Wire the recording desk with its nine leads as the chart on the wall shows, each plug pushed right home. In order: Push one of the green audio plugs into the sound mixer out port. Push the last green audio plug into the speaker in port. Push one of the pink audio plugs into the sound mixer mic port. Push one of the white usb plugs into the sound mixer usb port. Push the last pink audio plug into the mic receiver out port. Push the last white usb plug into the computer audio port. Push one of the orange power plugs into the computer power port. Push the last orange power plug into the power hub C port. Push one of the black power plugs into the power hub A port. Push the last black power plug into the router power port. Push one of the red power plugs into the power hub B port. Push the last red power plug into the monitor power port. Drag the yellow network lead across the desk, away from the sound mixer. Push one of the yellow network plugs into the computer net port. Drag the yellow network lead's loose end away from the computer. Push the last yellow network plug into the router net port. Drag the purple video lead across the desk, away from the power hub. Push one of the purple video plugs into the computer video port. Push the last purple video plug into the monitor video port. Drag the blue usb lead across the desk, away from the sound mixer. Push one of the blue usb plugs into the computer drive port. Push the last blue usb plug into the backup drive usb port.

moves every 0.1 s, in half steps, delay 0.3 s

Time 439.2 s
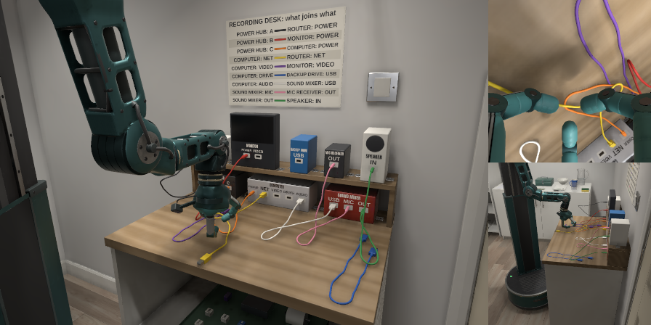C515 R479596449505588547517453586029t500477637i520511636m481511636e451525378

R510502480497536510500
R511504478495536509500
R509504477494534510500
R507502476494534510500
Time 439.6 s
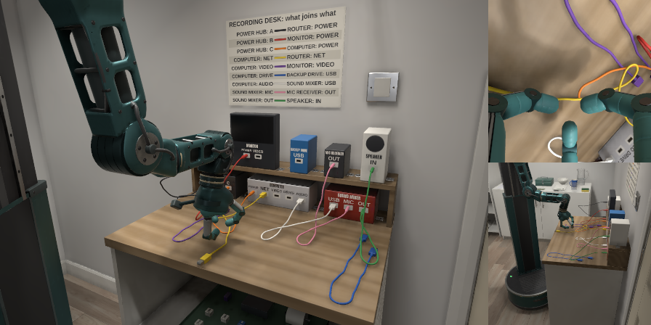C515 R481597446510589544539456581029t500477637i520511636m481511636e451525377

R506502478494534510500
R504502477494536510500
R503502476494534510500
R502502473491534511500
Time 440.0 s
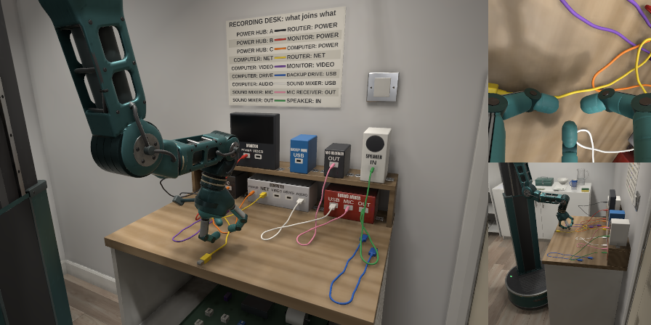C515 R483597440514592536563463568029t500477637i520511636m481511636e452526376

R502502473491532511500
R501502475491532511500
R498500476491532511500
R496500475490532513500
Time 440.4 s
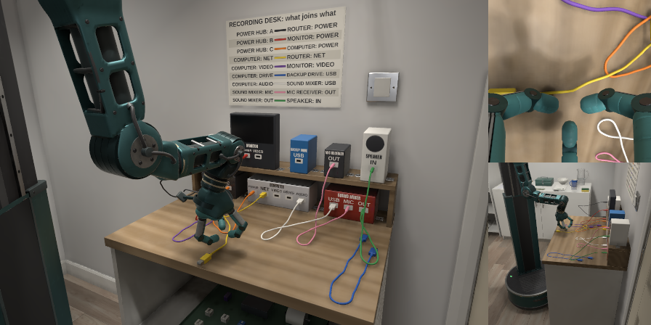C515 R484598435515595528581472552029t500477637i520511636m481511636e452526375

R495500474490532513500
R495500474490532513500
R492498474488530512500
R491498476488528512500
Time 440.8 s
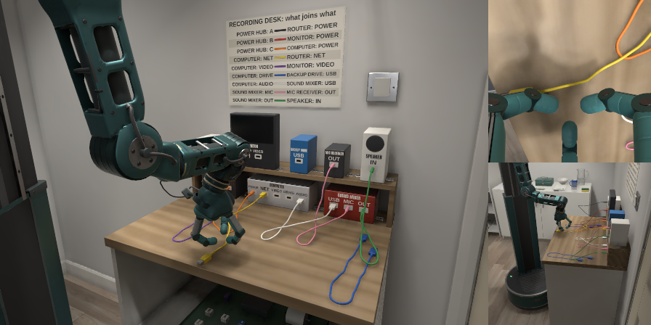C515 R484598430513597519591481536029t500477637i520511636m481511636e452526374

R495498485493518508500
hold
hold
R500500500
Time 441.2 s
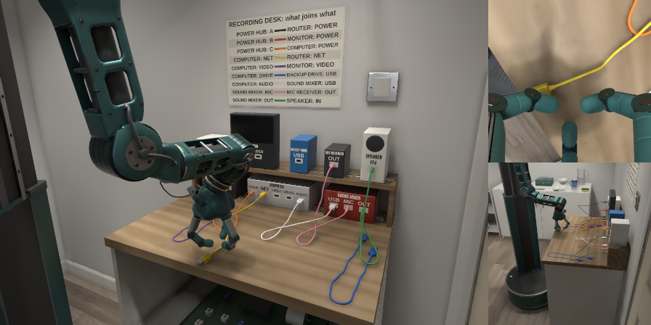C515 R482598424508599510598491516029t500477637i520511636m481511636e452526373

R499500497500502500500
R497498489495512504500
R492496482492520509500
R494496487493516508500
hold
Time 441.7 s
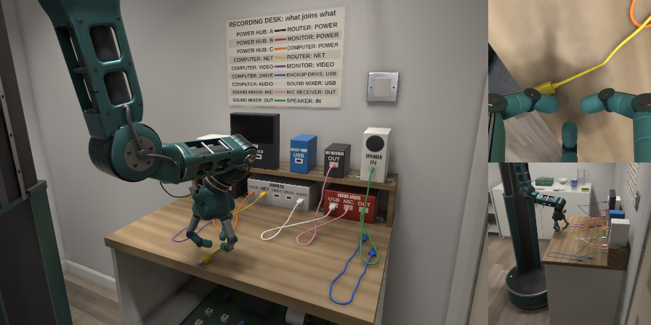C515 R482598423506600507599493510029t500477637i520511636m481511636e452526373

R500500500
hold
R497502501499500502500
R482512510497504505500
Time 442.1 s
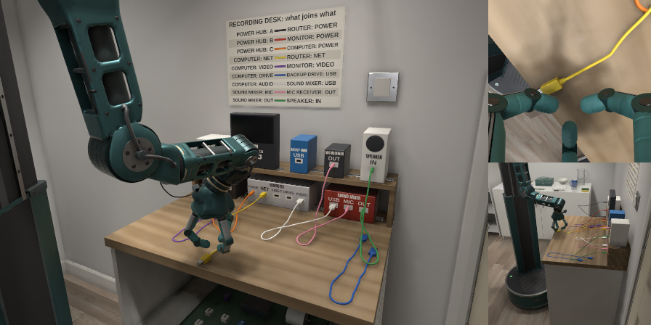C515 R481597421503600504600497503029t500477637i520511636m481511636e452526373

R468522518494508506500
R472530516495508504500
R483534509
R493528503
R499520502500500500500
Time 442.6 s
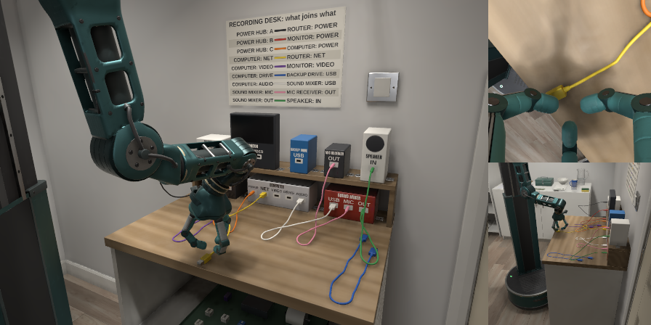C515 R476600423500600501600500500029t500477637i520511636m481511636e452526374

R502514501
R501512498
hold
hold
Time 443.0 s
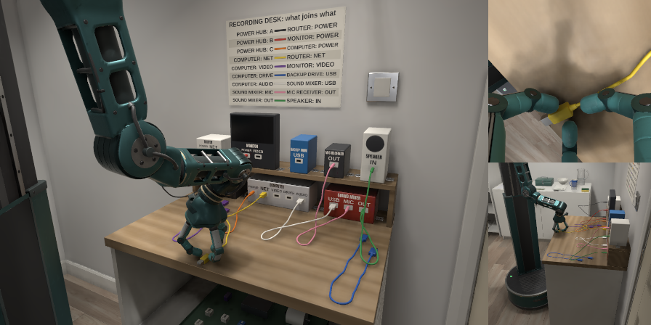C515 R475606424500600500600500499029t500477637i520511636m481511636e453525376

hold
hold
R500504500i501500501
hold
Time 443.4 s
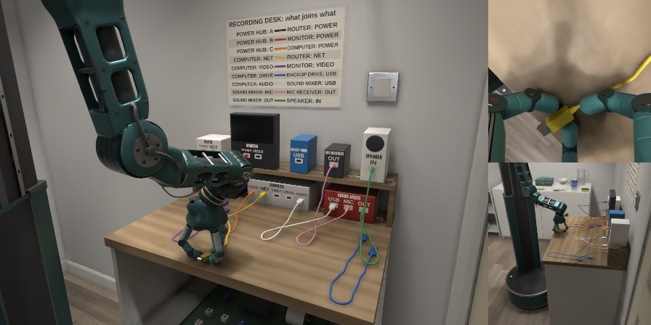C515 R475607424500600501600500499029t500477637i519511636m481511636e454525376

hold
Ri501501502
hold
Rt500503500i499500502m502499500
Rt500505500i497498501m504498500
Rt500505500m504498500
Rt500504500i496498501m504498500
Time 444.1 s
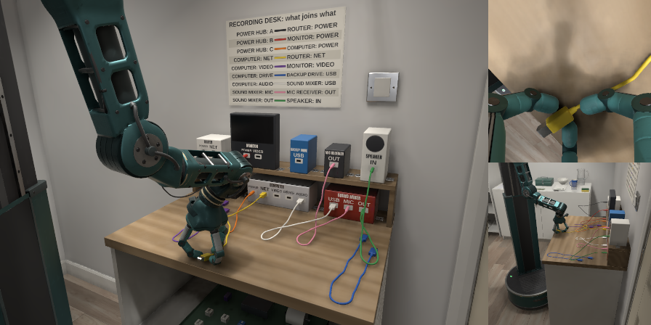C515 R475607424500600501600500499028t500477637i519511635m481511636e454525376

Rt500504500i497498501m504498500
R498502496t500504500i501500501m502499500
Rt500500499i499499500m502499499
Rt500503497i495497497m506497496
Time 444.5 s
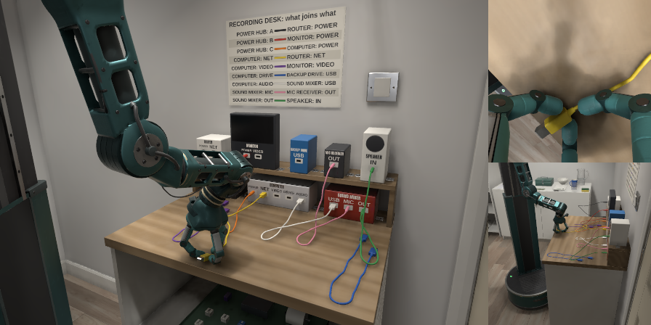C515 R476607424500600501600500499019t500483637i517510636m484509637e454525376

Rt500506496i491495496m509495494
Rt500507496i491495495m510494493
R498502499497500501500
R500502500490504506500
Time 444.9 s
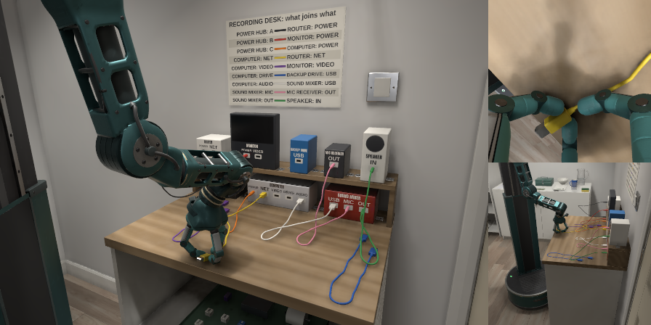C515 R475607424500600501600500499018t500484636i516509635m485509637e454525376

R500504500481506512500i497498499m511494493
R502504501477510514500
R502504501476510516500
R503504499476510516500
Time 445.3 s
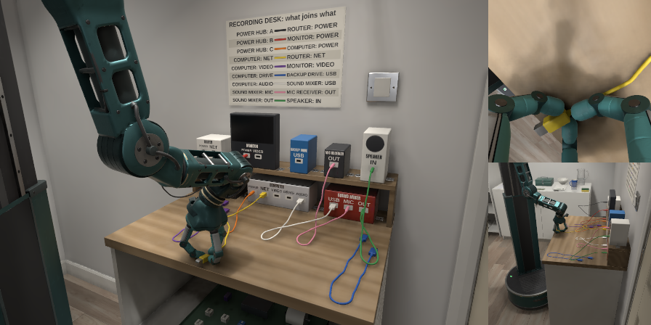C515 R475607424497600496600502497013t500484637i510506632m485509637e456525380

R502506497476510516500
R501504494
R501500494492504505500
R501490491
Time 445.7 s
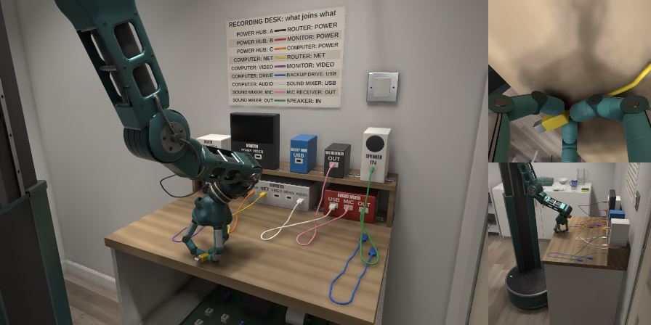C515 R475607424487598483599511491012t500484637i508505631m485509637e463522387

R500478493t500508495m511494493
R500464496
R500454500
R500468500
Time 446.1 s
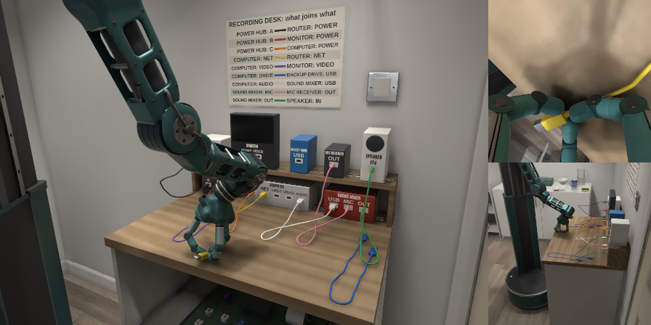C515 R475606424483596478598515487011t500484637i508504631m485508637e466520390

R500488500
hold
hold
R500500500
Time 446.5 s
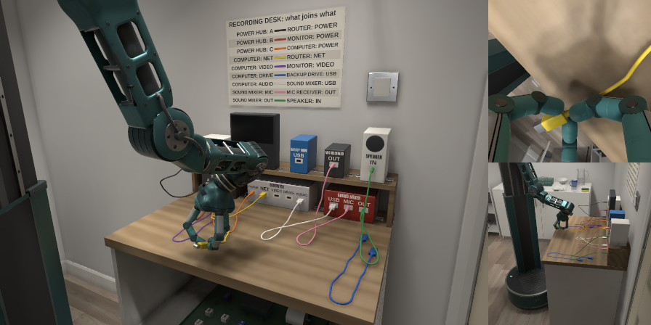C515 R475598423482596477598515487011t500484637i508504632m485508637e463522387

R499500502500498500500
R502504508506486494500
R509506517513474489500
R511508521515468486500
